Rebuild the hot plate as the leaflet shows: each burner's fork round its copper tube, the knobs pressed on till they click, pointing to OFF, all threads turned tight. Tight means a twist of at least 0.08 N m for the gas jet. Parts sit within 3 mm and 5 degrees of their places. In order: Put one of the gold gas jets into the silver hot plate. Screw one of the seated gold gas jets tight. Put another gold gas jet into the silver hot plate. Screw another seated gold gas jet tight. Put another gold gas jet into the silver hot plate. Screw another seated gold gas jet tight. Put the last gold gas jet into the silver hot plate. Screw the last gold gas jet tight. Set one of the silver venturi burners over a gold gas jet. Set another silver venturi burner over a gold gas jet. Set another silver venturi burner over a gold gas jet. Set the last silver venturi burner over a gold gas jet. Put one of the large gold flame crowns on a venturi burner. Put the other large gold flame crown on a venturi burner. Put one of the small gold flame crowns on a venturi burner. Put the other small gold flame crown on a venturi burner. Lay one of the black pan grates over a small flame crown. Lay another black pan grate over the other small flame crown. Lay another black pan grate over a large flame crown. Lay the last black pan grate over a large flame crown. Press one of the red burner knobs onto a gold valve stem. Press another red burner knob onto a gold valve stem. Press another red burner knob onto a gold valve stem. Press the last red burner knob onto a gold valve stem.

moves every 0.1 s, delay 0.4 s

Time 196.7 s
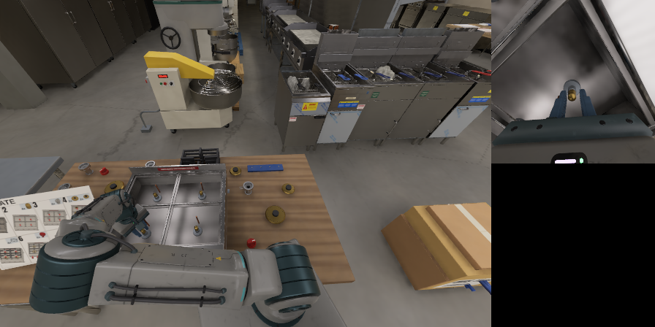C546 R388691336500600501461501408024e428583274 E479546

R501499500500437500500
R500499500500437500500
R500499500501437500500e506490517
R500499501500437500500
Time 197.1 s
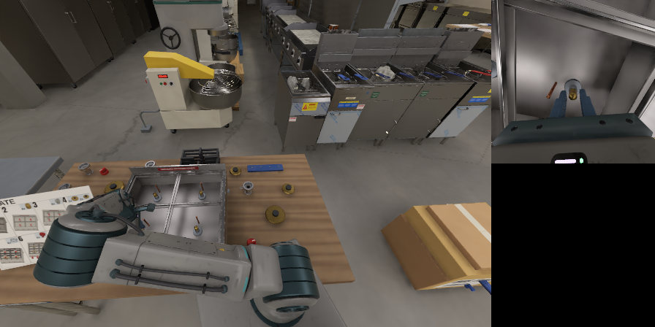C546 R388691336500600501556501417024e430576282 E479546

R501500500500437500500
R500500500500437501500
R501500500500437500500
R500499500501437500500
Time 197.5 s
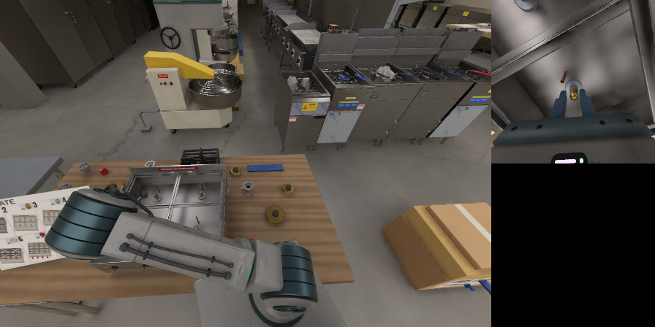C546 R388691336500600501600500491024e433572290 E479546

R500499500501436500500e508495519
R500499500500436500500
R501500500500437500500
R500500501500437500500
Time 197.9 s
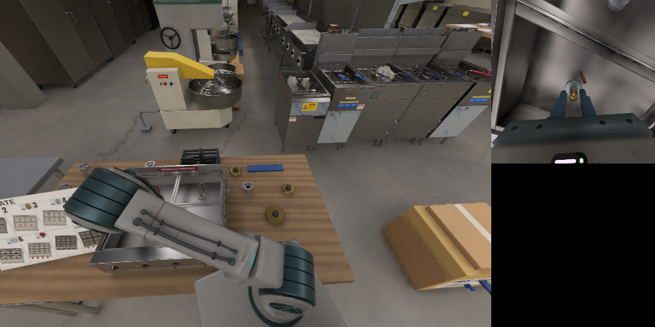C546 R388691336500600500578500563024e436569296 E479546

R501500500500437500500
R500499501500437500500e508500519
R500499501500437500500
R500500500500437500500
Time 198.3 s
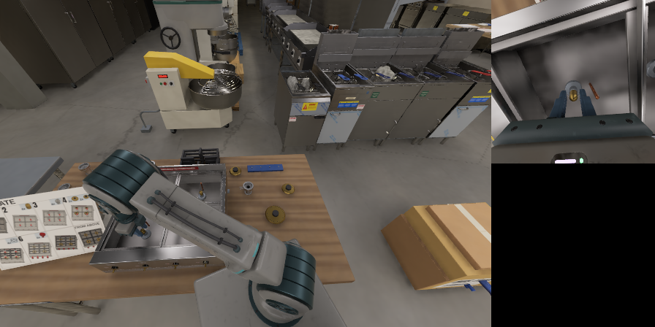C546 R388691336500600501490499599024e441567307 E479546

R501500500500437500500
R501500500500437501500
R501500500500437501500
R500500500500437500500
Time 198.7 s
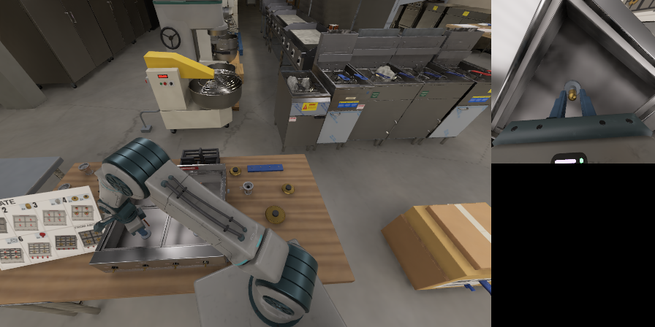C546 R387691336500600500417500555024e444568315 E479546

R500500500501437500500
R500500500500437500500e509506518
R501500500500437500500
R500500501500437500500
